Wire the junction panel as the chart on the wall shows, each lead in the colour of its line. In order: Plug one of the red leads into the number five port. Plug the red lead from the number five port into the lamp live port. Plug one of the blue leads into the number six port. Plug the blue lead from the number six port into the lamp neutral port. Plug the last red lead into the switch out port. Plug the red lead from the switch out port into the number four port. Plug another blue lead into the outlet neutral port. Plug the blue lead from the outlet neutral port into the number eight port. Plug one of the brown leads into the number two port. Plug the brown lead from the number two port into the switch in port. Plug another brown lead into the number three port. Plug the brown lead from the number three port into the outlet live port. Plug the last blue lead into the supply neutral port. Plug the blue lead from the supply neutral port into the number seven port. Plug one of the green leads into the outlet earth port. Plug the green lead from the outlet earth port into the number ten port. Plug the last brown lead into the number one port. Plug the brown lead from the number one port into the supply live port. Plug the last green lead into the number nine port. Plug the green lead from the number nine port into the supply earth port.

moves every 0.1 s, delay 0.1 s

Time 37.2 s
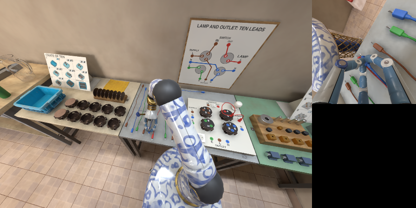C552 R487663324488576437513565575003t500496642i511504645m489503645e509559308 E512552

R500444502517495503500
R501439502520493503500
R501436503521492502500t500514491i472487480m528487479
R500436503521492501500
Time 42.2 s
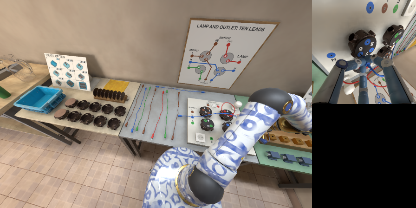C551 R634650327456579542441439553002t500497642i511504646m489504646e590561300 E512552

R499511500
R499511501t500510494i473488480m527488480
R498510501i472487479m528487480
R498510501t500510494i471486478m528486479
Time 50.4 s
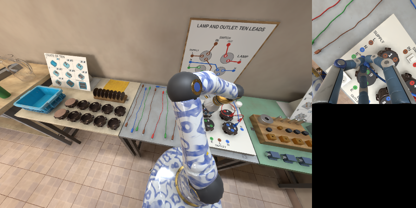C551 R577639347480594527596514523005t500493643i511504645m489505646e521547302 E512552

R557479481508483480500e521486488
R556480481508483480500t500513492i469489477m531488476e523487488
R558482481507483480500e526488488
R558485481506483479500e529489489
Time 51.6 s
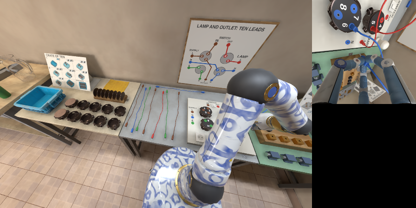C551 R647637326528580553538440571005t500493643i511504645m489505645e561543298 E512552

R503536498
R501525499t500511494i468490476
R500513499
R500505500
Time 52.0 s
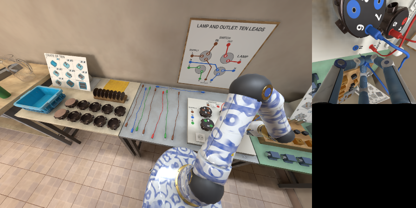C552 R649653325529579554535439571005t500493643i511504645m489505645e569552304 E512552

R500502500i468489475m533489474
hold
hold
Rt500510494i468490476m532489475
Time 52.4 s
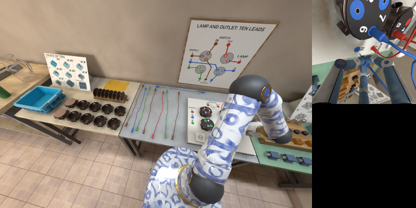C552 R650655325530579554535439571005t500493643i511505645m489505645e570552305 E512552

hold
hold
hold
hold
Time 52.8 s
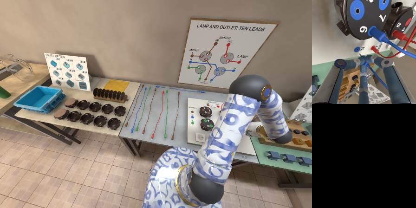C552 R650655325530579554535439571005t500493643i511505645m489505646e570552305 E512552

hold
Rt500509495i467490475m533489474
hold
Ri468491476
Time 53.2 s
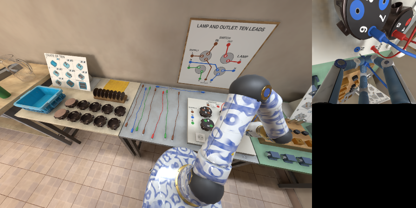C552 R650655325530579554535439571005t500493643i511505645m489505645e570552305 E512552

Rm533490475
hold
hold
hold
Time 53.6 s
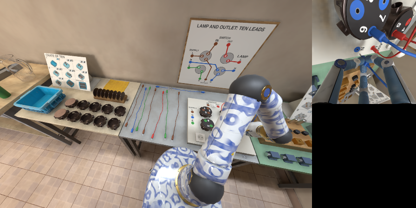C552 R650655325530579554535439571005t500493643i511505645m489505646e570552305 E512552

hold
Rt500508496
Ri467491476
hold
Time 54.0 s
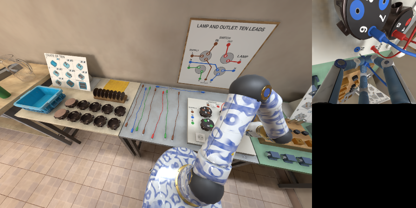C552 R650655325530579554535439571005t500493643i511505645m489505646e570552305 E512552

hold
Ri467492476
hold
Rt500508496
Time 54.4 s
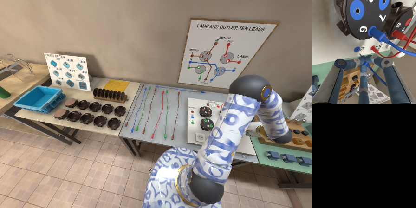C552 R650655325530579554535439571005t500493644i511505645m489505646e570552305 E512552

hold
Rt500507496
hold
hold
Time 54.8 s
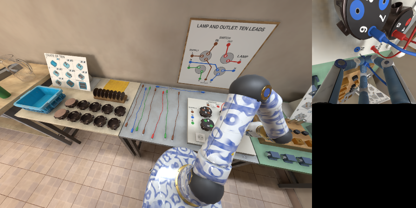C552 R650655325530579554535439571005t500493644i511505645m489505646e570552305 E512552

hold
Rm533490474
hold
hold
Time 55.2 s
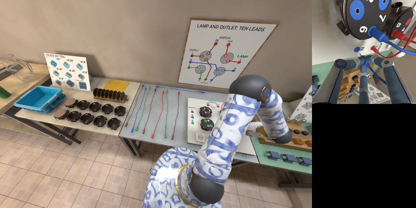C552 R650655325530579554535439571005t500493644i511505645m489505646e570552305 E512552

Rt500506497
hold
Rt500517489i471485478m529485478
hold
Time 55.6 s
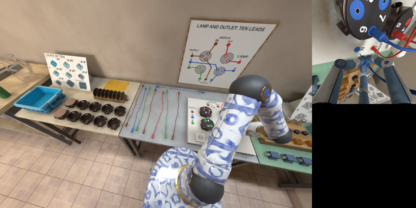C552 R650655325530579554535439571005t500493644i511505645m489505645e570552305 E512552

hold
hold
hold
hold
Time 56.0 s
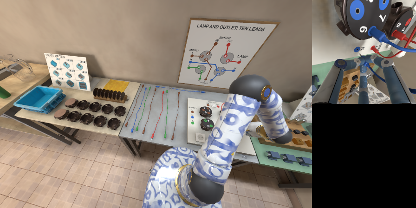C552 R650655325530579554535439571005t500493643i511504645m489504645e570552305 E512552

hold
R501506501499499502500
R502511502498498504500
R502510502
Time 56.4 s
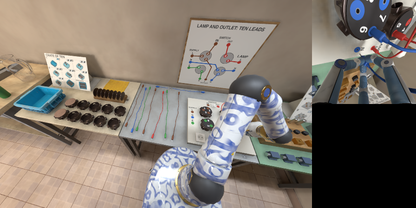C551 R650656325528580553536440571005t500493643i511504645m489504645e571553306 E512552

R500506500
R500505500
R500506500
R501508500
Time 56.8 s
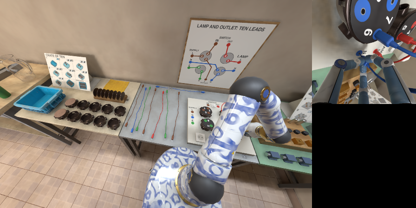C551 R650659325526581553536441572005t500493643i511504645m489504645e573556307 E512552

R500509500
R501511501
R501511502
R501511502
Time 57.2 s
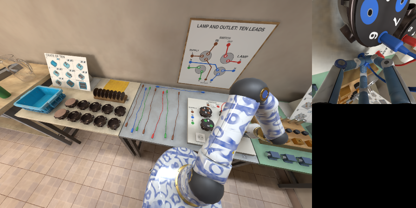C551 R650662325526581553536441572004t500494642i511505645m489505646e575558308 E512552

R501510503
hold
hold
hold
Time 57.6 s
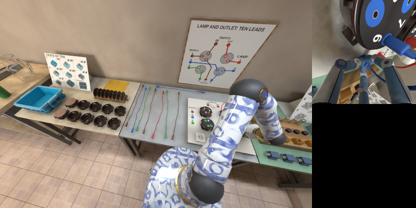C551 R650664326526581553536441572004t500495642i511505645m489505645e576559309 E512552

hold
R501505503t500513491i472486479m528485479
R501504503t500505497i481491488m519491488
R501503502t500493502i496500497m504500497
R501502502t500486504i505505501m495505501
R501501502t500485504i506506501m494506501
Rt500488504i506507502m494506502
R499497499i504504501
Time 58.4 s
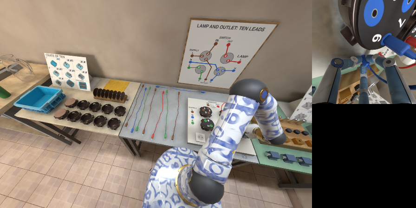C551 R650664326526581553536441572016t500485644i515507646m485508646e575558308 E512552

R498495496i501501500m499501500
R495488491t500493503i500499500m501499500
R493479486i499499500
R492467485t500501500e484477484
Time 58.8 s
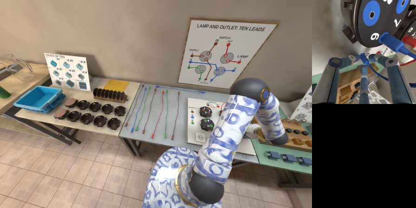C552 R649661324526581553536441572027t500478647i518511646m482511647e574556306 E512552

R492458485499500501500t500503499e478473480
R490449486496500502500e470469475
R485445487492500504500t500502499e463470474
R468459494488499505500e454476480
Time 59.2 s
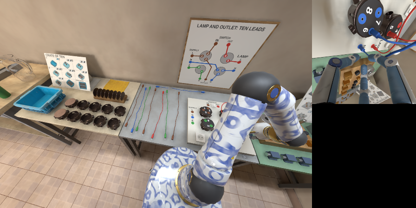C552 R645643317525582551536443574024t500479647i517510646m483510647e564544298 E512552

R450477503485499506500e446486490
R441492508484499507500e444496500
R438500509484499507500e444506508
R437506509484499507500e444514514
